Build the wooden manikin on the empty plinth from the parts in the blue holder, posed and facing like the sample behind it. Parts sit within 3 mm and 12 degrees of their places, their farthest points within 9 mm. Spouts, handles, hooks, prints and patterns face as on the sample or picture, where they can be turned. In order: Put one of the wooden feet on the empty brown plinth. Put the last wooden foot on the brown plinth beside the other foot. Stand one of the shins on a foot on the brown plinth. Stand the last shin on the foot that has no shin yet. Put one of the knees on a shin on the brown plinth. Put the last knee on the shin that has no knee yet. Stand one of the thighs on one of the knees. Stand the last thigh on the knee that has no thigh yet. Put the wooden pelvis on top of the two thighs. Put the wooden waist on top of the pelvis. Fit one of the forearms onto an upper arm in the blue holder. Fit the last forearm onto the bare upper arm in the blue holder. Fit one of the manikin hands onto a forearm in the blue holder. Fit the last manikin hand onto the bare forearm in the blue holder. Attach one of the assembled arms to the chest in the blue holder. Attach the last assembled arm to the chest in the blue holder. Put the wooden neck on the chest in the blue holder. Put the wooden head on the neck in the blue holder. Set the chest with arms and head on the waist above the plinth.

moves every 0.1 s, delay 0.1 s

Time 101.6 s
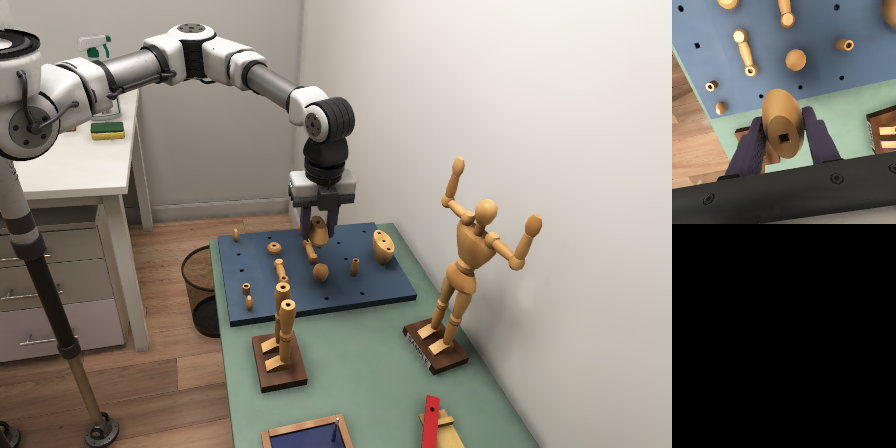C536 R502634418500600500596500530038e436573479

R487489449
R487490449
R487492451
R488493454
R491497465
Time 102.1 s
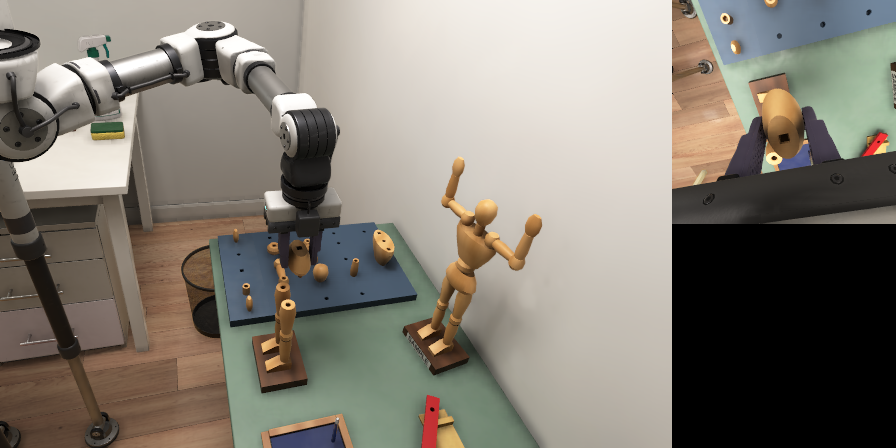C536 R495629391500600501596500529038e449569468

R494500477
R497501489
hold
hold
R501505500
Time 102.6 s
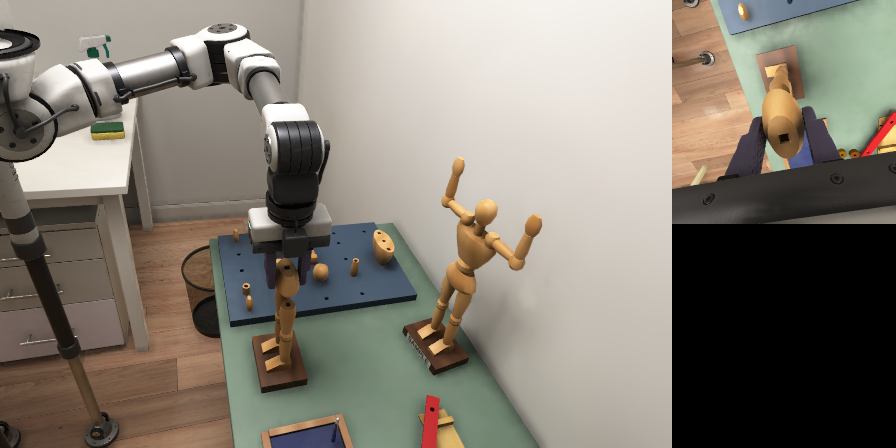C536 R492628380500600500596500530038e454567462

R501509500
R500510500
R500509500
R500510500
R500511500
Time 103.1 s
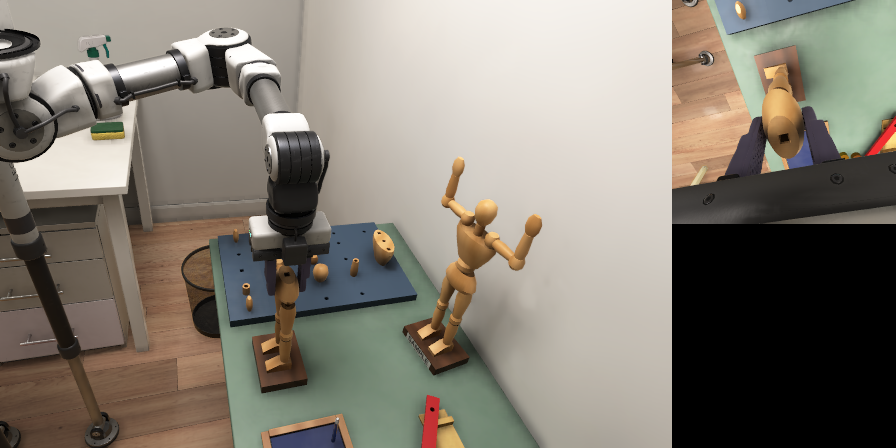C536 R492632380500600500596500529038e455569462

R500514500
R500515500e502511499
R499513501500500501500
hold
hold
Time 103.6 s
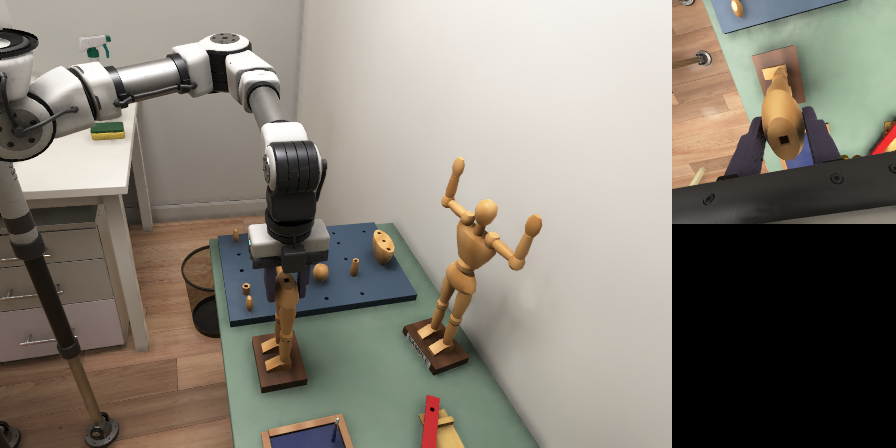C536 R492635380500600500596500529038e455572462

hold
R500504501
R500500501501500501510
hold
R500499500500500500500
hold
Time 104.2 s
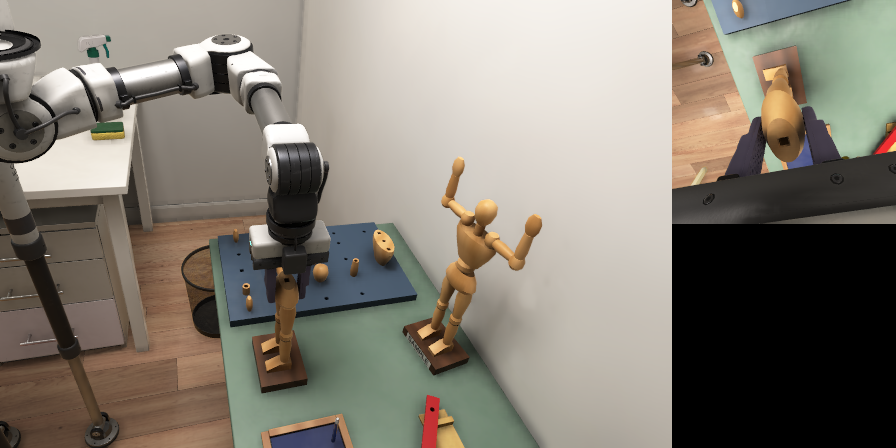C536 R492636380499600500596500529041e455572462

hold
hold
R500489500
R500476501
R499462503
